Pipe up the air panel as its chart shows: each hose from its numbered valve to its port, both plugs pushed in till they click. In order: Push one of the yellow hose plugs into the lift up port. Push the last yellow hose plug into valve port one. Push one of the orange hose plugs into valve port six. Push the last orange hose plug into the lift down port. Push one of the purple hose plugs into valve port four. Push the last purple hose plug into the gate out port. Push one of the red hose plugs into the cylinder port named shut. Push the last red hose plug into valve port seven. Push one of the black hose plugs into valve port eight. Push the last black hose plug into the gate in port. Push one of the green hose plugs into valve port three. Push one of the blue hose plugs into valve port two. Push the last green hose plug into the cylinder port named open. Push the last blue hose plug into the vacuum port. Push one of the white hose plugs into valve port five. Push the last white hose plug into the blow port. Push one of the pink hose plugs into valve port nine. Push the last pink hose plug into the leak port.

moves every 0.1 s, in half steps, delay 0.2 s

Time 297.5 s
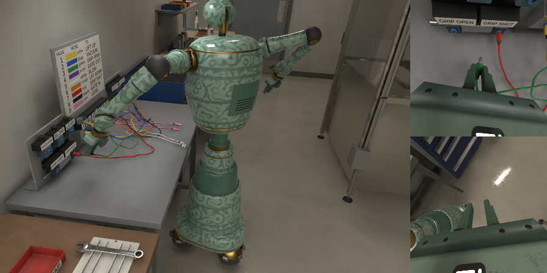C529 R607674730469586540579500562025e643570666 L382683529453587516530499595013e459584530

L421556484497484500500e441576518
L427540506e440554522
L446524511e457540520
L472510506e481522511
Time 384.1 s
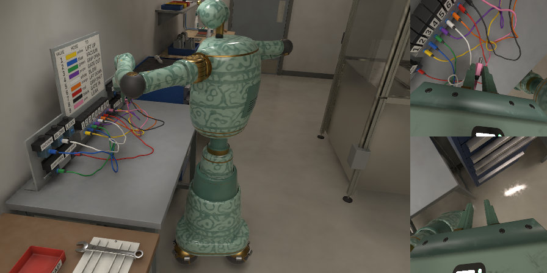C529 R540674751455586523546500589025e621595706 L407648598486594530590499544015e438597515

L442528370509420513500
L445536371506426512500
L434548390505434513500e528502485
L419558418502444512500e488510504
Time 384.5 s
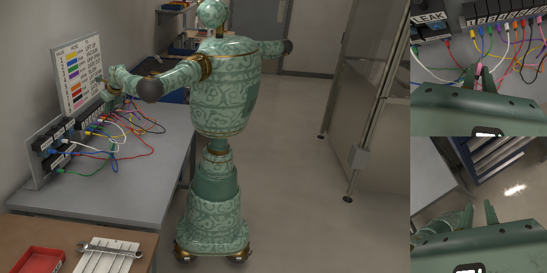C529 R540674751455586523546500589025e621595706 L393653571463590521548499588015e456596503

L415560458500462509500
L419556492498480505500
L434542507497492504500
L452528507
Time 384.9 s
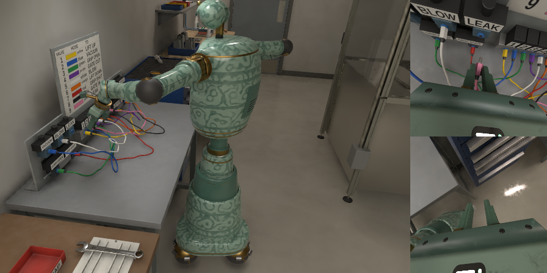C529 R540674751456586524546500589025e621595706 L376665557452587508514499599015e456597503

L475512504
L492504502
hold
hold
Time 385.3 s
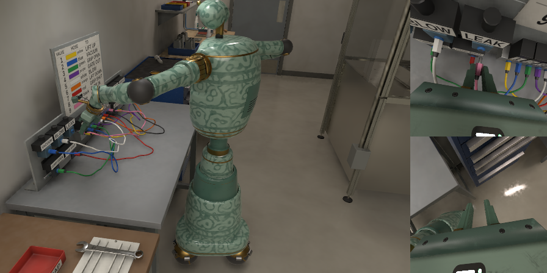C529 R539674751456586523546500589025e621595706 L368670558451587506512500599015e447600509

hold
L496500500
L492498497
L489498497
L490498498
L490498498
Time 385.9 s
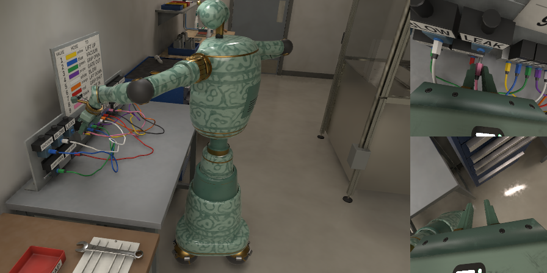C529 R540674751456586524546500589025e621595706 L367670558450587506512500599015e446600509

L491498500
L489500501
L489500501
L489500501
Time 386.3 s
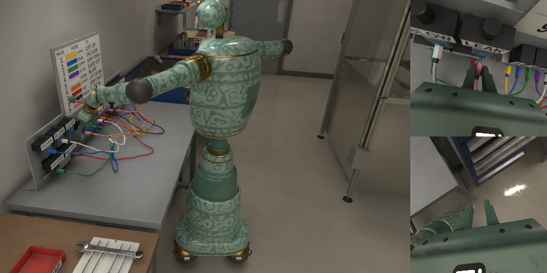C529 R540674751456586524546500589025e621595706 L365670558451587506512500599015e445600510

L489498501
L490498503
hold
hold
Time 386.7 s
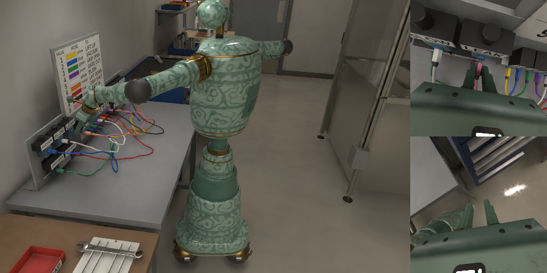C529 R540674751455586524546500589025e621595706 L363670558451587506512500599015e444600511

hold
L486500503
L477500503
L475498504
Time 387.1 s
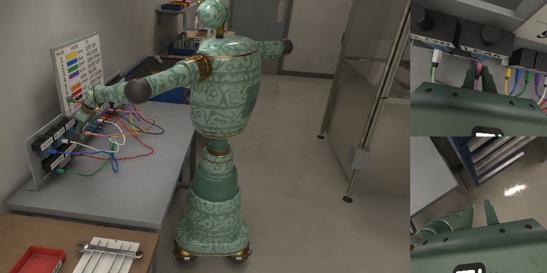C529 R540674751455586524546500589025e621595706 L363670558451587506512500599015e443601511

L471500504
L471500504
L481498503
L488498502
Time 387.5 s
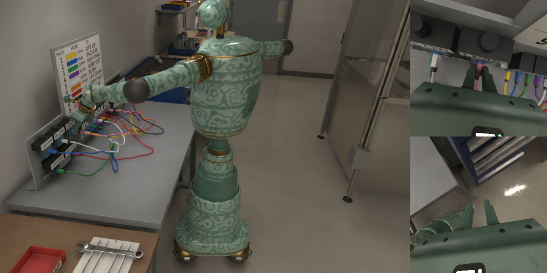C529 R540674751455586524546500589025e621595706 L360670558452588506512500599015e441601513

L496498502
L503498501
L505498502
L505498502
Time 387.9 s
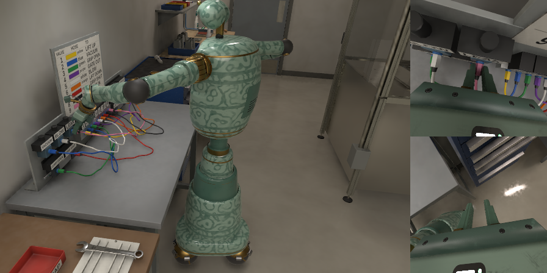C529 R540674751455586524546500589025e621595706 L360670558452587506512500599015e442601512

L505498502
hold
hold
L505498502500500500510
hold
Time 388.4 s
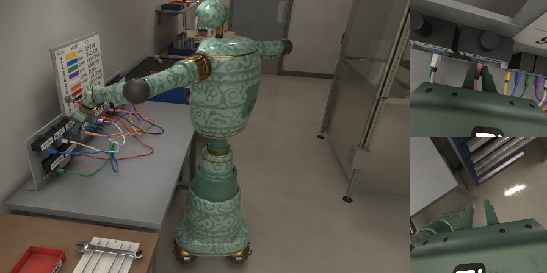C529 R539674751456586524546500589025e621595706 L360670558450587506512500599015e442601512

hold
hold
hold
hold
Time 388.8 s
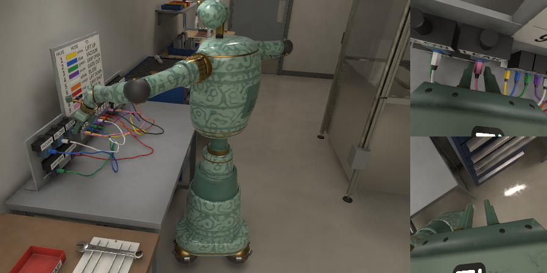C529 R540674751455586524546500589025e621595706 L361669558450586506512500599025e443601512

hold
L521474498
L546452494500502500500
L578442489500510500500
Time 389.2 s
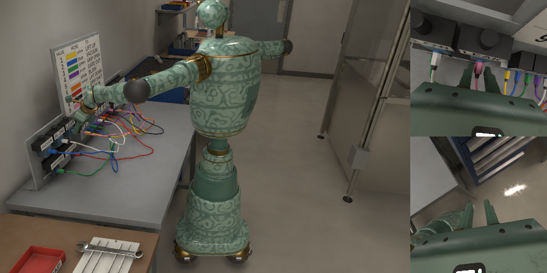C529 R540674751456586524546500589025e621595706 L362669558450587506512500599025e443601512

L603446485502516499500
L623466477502524499500e614484446
L633492470499532498500e633490452
L632508468502532499500e639488464
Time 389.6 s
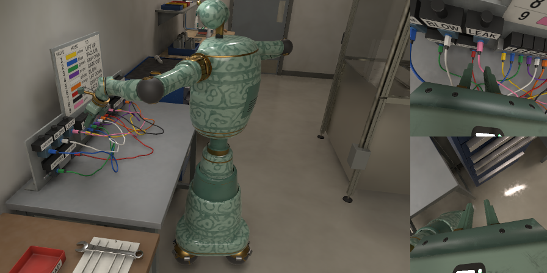C529 R539674751456586524546500589025e621595706 L376659556450586509518500598025e456596503

L625516467501530497500e635482478
L604516471499524498500e614488493
L579514479501516497500
L544510489
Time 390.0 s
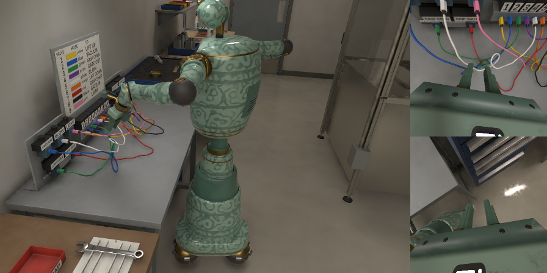C529 R540674751455586524546500589025e621595706 L407659548454586521542500591025e485594495

L514504497500502500500
hold
hold
hold
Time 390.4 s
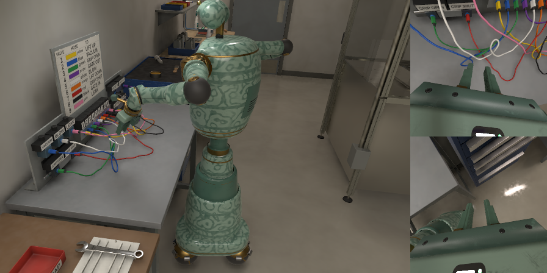C529 R540674751456586524546500589025e621595706 L414661546455586523546500589025e497592495

hold
L499500498
L498500496
hold
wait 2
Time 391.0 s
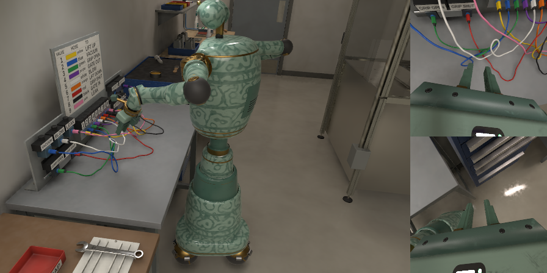C529 R540674751456586524546500589025e621595706 L414661546455587523546500589025e497592495

hold
hold
hold
hold
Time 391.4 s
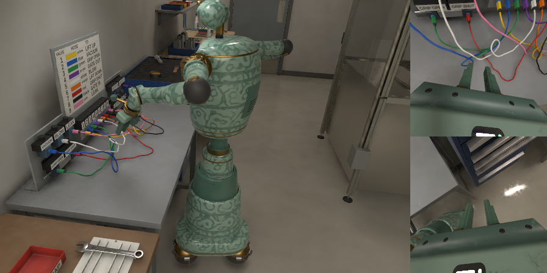C529 R540674751456586524546500589025e621595706 L414661546455587523546500589025e497592495

hold
hold
hold
hold
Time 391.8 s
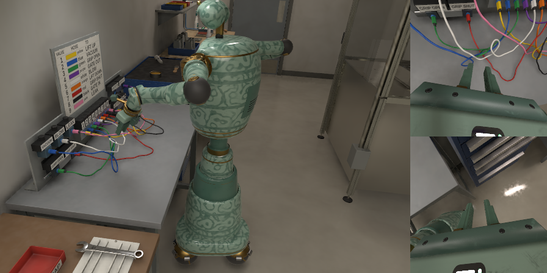C529 R540674751456586524546500589025e621595706 L414661546455587523546500589025e497592495

done
